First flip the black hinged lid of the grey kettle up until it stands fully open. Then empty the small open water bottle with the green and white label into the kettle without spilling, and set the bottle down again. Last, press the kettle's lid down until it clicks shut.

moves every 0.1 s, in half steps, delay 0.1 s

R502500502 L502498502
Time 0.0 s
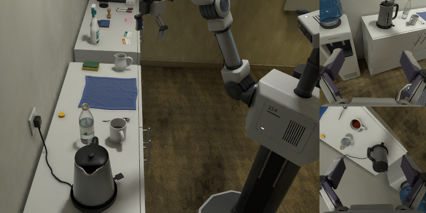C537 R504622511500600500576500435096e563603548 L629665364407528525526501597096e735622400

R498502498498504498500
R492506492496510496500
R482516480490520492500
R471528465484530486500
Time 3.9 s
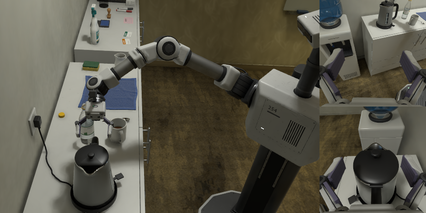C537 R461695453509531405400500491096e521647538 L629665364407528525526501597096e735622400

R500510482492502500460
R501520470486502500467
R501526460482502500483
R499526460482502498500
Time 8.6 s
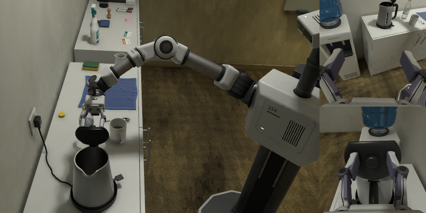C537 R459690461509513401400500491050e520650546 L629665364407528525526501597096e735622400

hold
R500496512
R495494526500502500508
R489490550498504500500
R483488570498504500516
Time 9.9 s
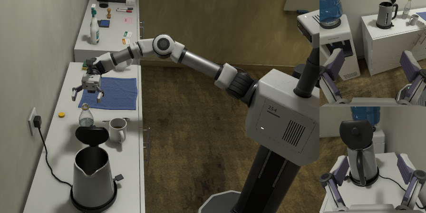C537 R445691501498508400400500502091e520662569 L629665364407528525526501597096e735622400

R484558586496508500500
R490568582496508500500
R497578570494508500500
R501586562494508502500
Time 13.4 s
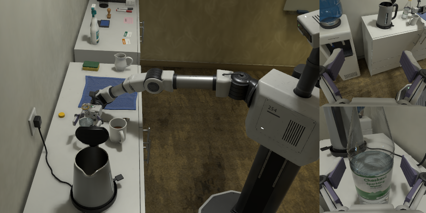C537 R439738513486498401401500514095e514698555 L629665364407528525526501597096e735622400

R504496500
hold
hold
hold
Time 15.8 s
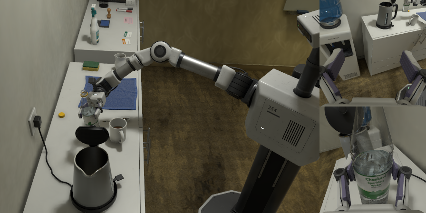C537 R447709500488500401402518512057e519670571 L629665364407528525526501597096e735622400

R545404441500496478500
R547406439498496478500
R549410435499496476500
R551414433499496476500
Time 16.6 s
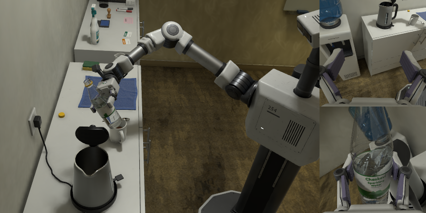C537 R467675472494502400413549506057e527650576 L629665364407528525526501597096e735622400

R568468419501496476500
R572490418501496476500
R570518423499496476500
R565544431499496476500
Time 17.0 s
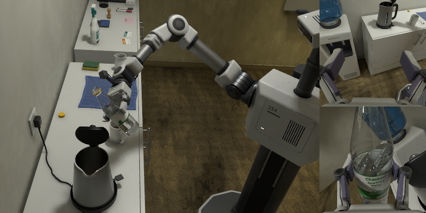C537 R481670455497503400422562504057e530637566 L629665364407528525526501597096e735622400

R555570445499496476500
R545588457501496476500
R533600471501496476500
R522606480501494476500
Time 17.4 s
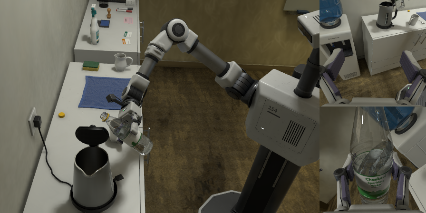C537 R492686444500503400433574502057e528635551 L629665364407528525526501597096e735622400

R512600488498496478500
R504584494500498482500
R500560498500498486500
R498534502500498492500
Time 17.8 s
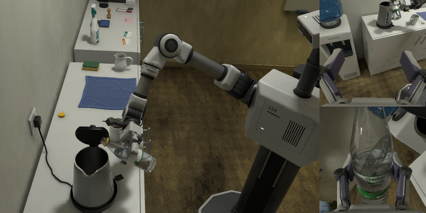C537 R493706441503502400445583500057e523643538 L629665364407528525526501597096e735622400

R500516502500500496500
hold
hold
R502496502
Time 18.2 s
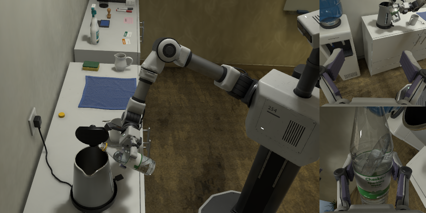C537 R493709441504502400447585499057e521646534 L629665364407528525526501597096e735622400

hold
hold
R500496504
hold
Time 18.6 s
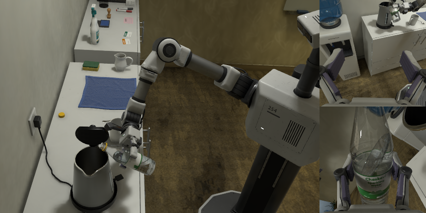C537 R493709441504502400447585499057e521646534 L629665364407528525526501597096e735622400

R500496504
hold
hold
hold
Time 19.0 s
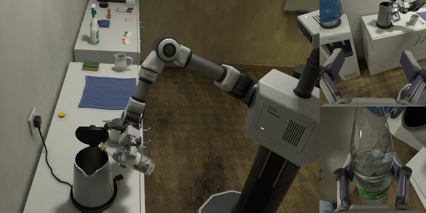C537 R493709442504502400447585499057e521646535 L629665364407528525526501597096e735622400

R504494502500500494500
R506490502502500488500
R508486502502500478500
R508482502501500470500
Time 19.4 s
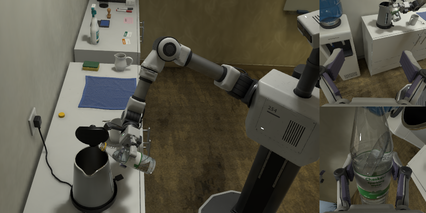C537 R493708442504502400452588500057e521646535 L629665364407528525526501597096e735622400

R508480502501500468500
R508480502503500468500
R506482502503500472500
R506484502501500476500
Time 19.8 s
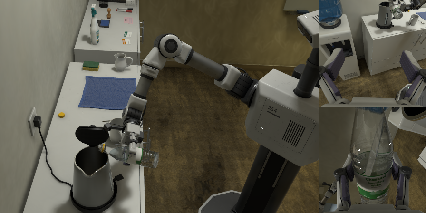C537 R494705442504503400473596502057e522644537 L629665364407528525526501597096e735622400

R504486502500500480500
R502486502500500482500
R502488502502500484500
R502488502502500486500
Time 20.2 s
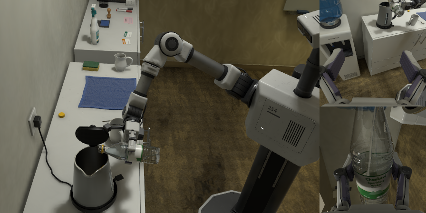C537 R494703442505503400487599502057e523642539 L629665364407528525526501597096e735622400

R504488502500500488500
R502488502500500488500
R502490502500500486500
R500488502500500486500
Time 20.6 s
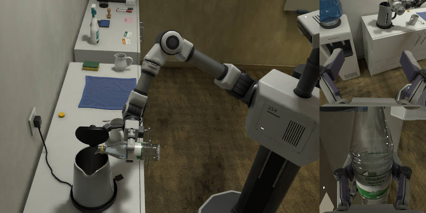C537 R495701442505504400496600503057e524641540 L629665364407528525526501597096e735622400

R500488502500500486500
R500488502500500488500
R500488502500500488500
R498488502500500488500
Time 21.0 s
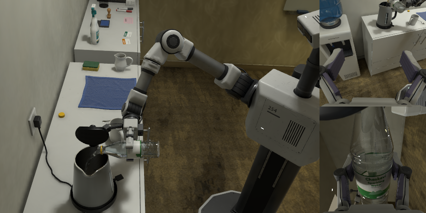C537 R494699442505503400506600504057e524640540 L629665364407528525526501597096e735622400

R498488502500500488500
R498488500500500488500
R500488500502500488500
R500488502502500488500
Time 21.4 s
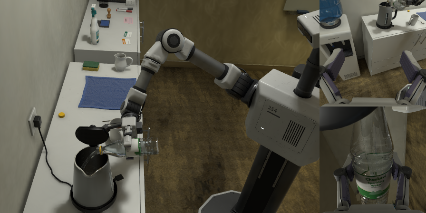C537 R493697441506503400515599504057e524640541 L629665364407528525526501597096e735622400

R498488502500500488500
R496488502500500488500
R496488502500500488500
R496486502500500488500
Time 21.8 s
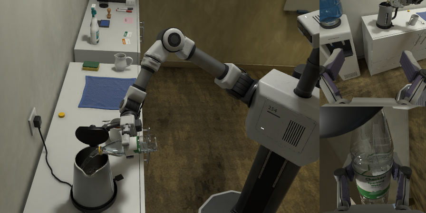C537 R492695441506504400524597505057e525639541 L629665364407528525526501597096e735622400

R496486502500500486500
R494486502500500484500
R492486502500500484500
R492486500500500484500
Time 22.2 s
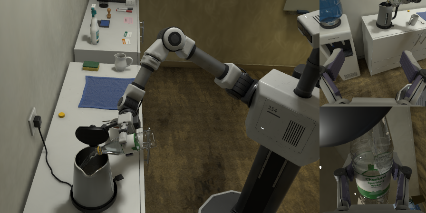C537 R491693441507504400535594506057e525638541 L629665364407528525526501597096e735622400

R492486500500500484500
R494486502502500486500
R496490502500500490500
R498492502500500494500
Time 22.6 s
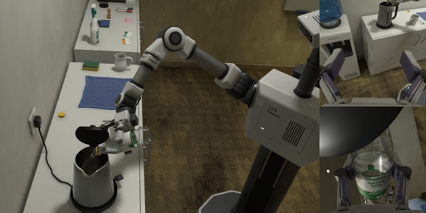C537 R489690441507504400544589507057e526638541 L629665364407528525526501597096e735622400

hold
hold
hold
hold
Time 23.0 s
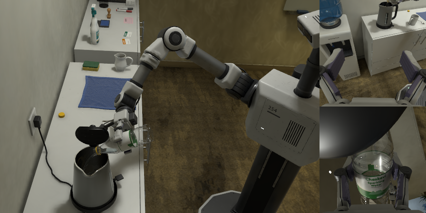C537 R488690441507504400546588507056e526638541 L629665364407528525526501597096e735622400

hold
hold
R500498502500500498500
hold
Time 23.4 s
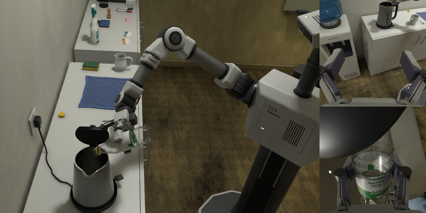C537 R489690441507504400546588507056e526638541 L629665364407528525526501597096e735622400

R502498502500500500500
hold
hold
hold
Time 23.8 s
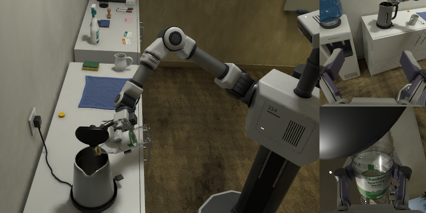C537 R488690441507504400547588507056e526638541 L629665364407528525526501597096e735622400

hold
hold
hold
hold
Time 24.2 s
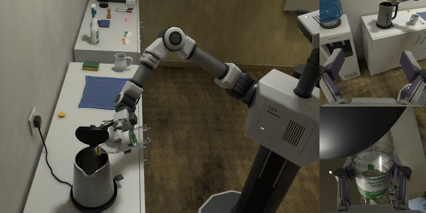C537 R488690441507504400547588507056e526638541 L629665364407528525526501597096e735622400

hold
hold
hold
hold
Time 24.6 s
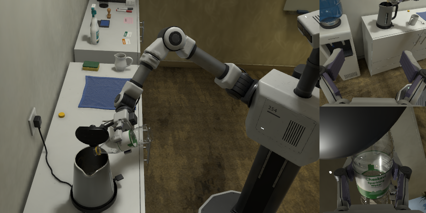C537 R488690441507504400547588507056e526638541 L629665364407528525526501597096e735622400

hold
hold
hold
R506496502500500506500
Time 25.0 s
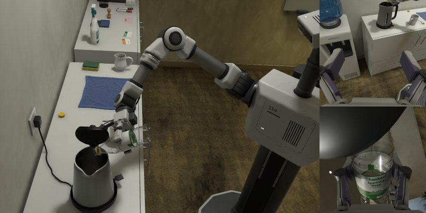C537 R488690441507504400547588507056e526638541 L629665364407528525526501597096e735622400

R508492502500500512500
R514484504498500520500
R518478504497500528500
R520474504497500534500
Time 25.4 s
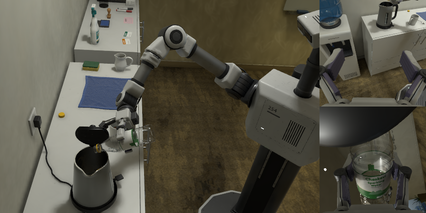C537 R490688441507504400537593506056e526637542 L629665364407528525526501597096e735622400

R520470502497500538500
R518470502497500540500
R512468506497500540500
R500464520499500540500
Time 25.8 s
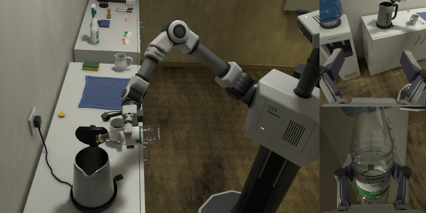C537 R494682442506504400510599504056e529633546 L629665364407528525526501597096e735622400

R485458534499500540500
R467456553499502540500
R453462567499504538500
R440474577501504538500
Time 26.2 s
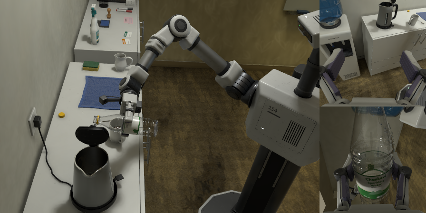C537 R489674449504504400481598504056e530633556 L629665364407528525526501597096e735622400

R434486581501504540500
R430498581501504540500
R432508579501504540500
R434518579501504540500
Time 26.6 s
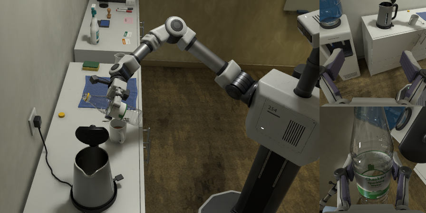C537 R475672466500505400454589505056e529642571 L629665364407528525526501597096e735622400

R436526579501504540500
R440538577501504540500
R442546573501504540500
R447554569501504538500
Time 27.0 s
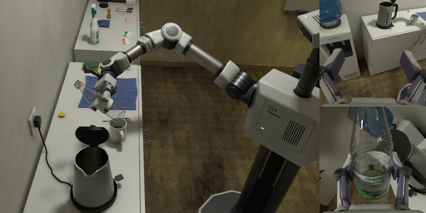C537 R461679482495505400431572507056e527653578 L629665364407528525526501597096e735622400

R451560567501504538500
R457568563501504540500
R461574559501504540500
R465578553501504540500
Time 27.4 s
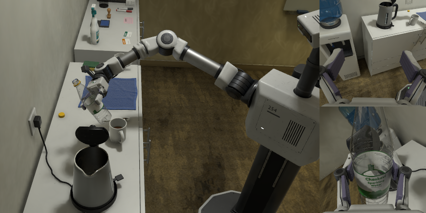C537 R450693496492504400413549509056e524661578 L629665364407528525526501597096e735622400

R469582549501506540500
R473588547501506540500
R477590544501504540500
R481594536501504536500
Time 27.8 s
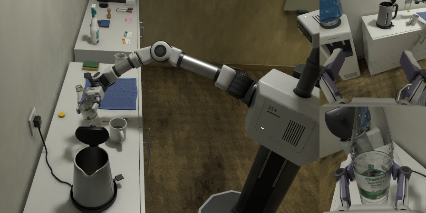C537 R443711507488501401403523512056e519670572 L629665364407528525526501597096e735622400

R483596528499504532500
R490592522499504524500
R496580514500502516500
R502558506500502508500
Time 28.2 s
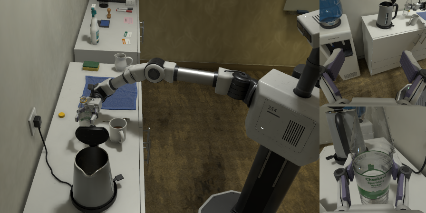C537 R439730513486499401401503514056e514687559 L629665364407528525526501597096e735622400

R504540502
R504522498
R504510498
R504502498
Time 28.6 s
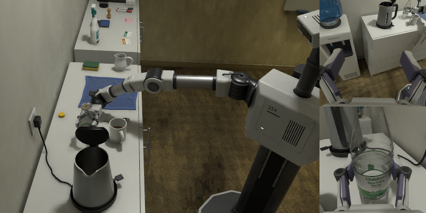C537 R439738513485499401401500515056e514698555 L629665364407528525526501597096e735622400

R504502500500500500539
hold
hold
hold
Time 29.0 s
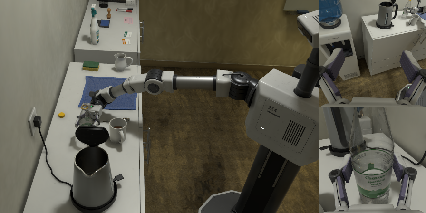C537 R439739513485498401401500515078e514699555 L629665364407528525526501597096e735622400

hold
hold
hold
hold
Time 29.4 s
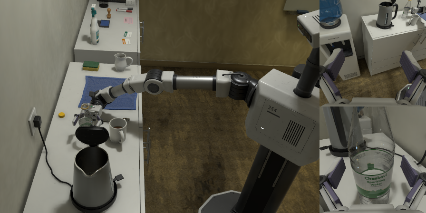C537 R439739513485499401401500515096e514699555 L629665364407528525526501597096e735622400

hold
R504496500
hold
hold
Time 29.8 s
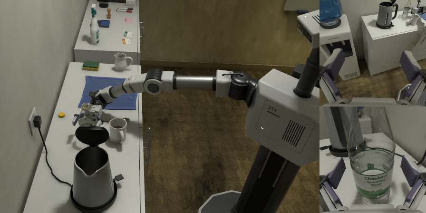C537 R439739513485499401401500515096e514699555 L629665364407528525526501597096e735622400

hold
hold
hold
hold
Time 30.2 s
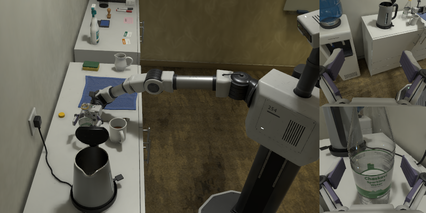C537 R439739513485499401401500515096e514699555 L629665364407528525526501597096e735622400

hold
hold
hold
hold
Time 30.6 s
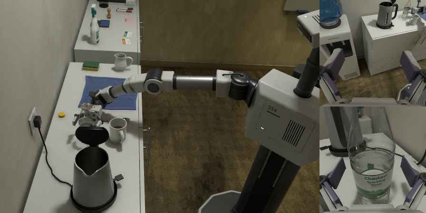C537 R439739513485499401401500515096e514699555 L629665364407528525526501597096e735622400

hold
hold
hold
hold
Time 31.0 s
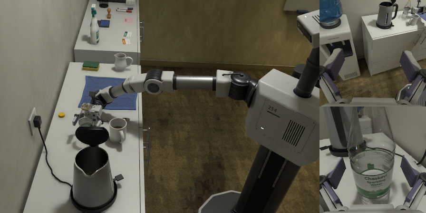C537 R439739513485499401401500515096e514699555 L629665364407528525526501597096e735622400

hold
hold
hold
hold
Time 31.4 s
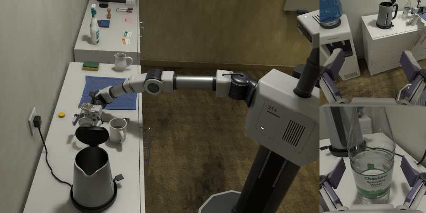C537 R439739513485499401401500515096e514699555 L629665364407528525526501597096e735622400

hold
hold
hold
hold
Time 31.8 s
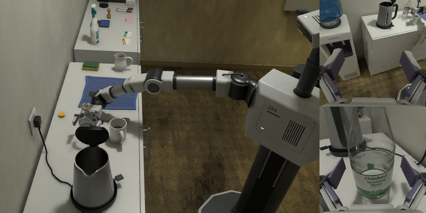C537 R439739513485499401401500515096e514699555 L629665364407528525526501597096e735622400

hold
hold
hold
hold
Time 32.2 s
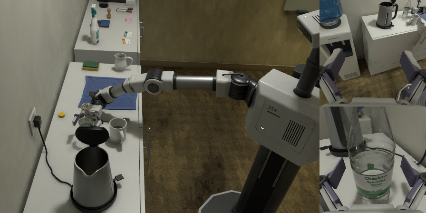C537 R439739513485499401401500515096e514699555 L629665364407528525526501597096e735622400

hold
hold
hold
hold
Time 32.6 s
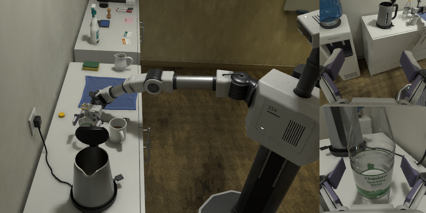C537 R439739513485499401401500515096e514699555 L629665364407528525526501597096e735622400

hold
hold
hold
hold
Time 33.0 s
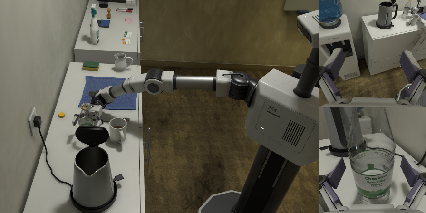C537 R439739513485499401401500515096e514699555 L629665364407528525526501597096e735622400

R506492514
R509486532
R511466550502498500500
R509446558
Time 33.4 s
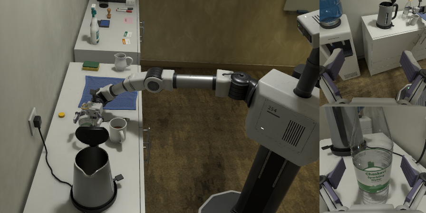C537 R440737517485499401401500515096e514698557 L629665364407528525526501597096e735622400

R505420544506496498500
R504402522512494496494
R502390494514492496500
R505392472516494496473
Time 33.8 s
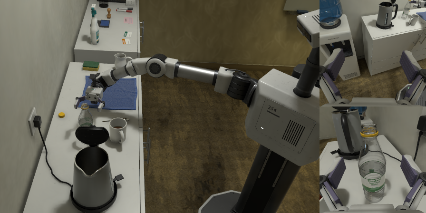C537 R440721525488505401401502512091e516685567 L629665364407528525526501597096e735622400

R509398452518496496500
R515406438520498498463
R524420426520500498500
R532432415520500498460
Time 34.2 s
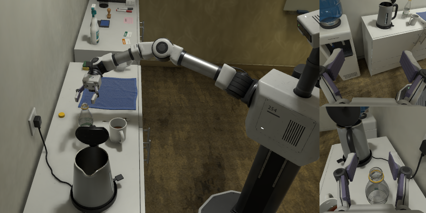C537 R441701514491518402401503510046e520669575 L629665364407528525526501597096e735622400

R538448405522502498500
R542464401524504499475
R546478399524506499500
R548490399526508499494
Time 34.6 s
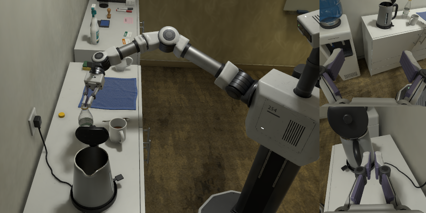C537 R448692494489533406401502513002e525656576 L629665364407528525526501597096e735622400

R546498397528510499500
R544500397528510497500
R534496401530508495500
R524490406532504495500
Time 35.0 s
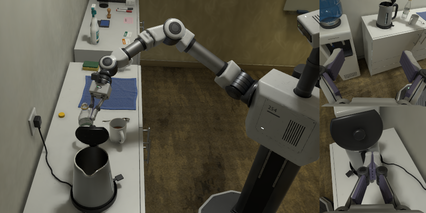C537 R457691473483551416402501520000e527642565 L629665364407528525526501597096e735622400

R516488408534502495500
R512494412534500493500
R510504412534500493500
R510516416532500493500
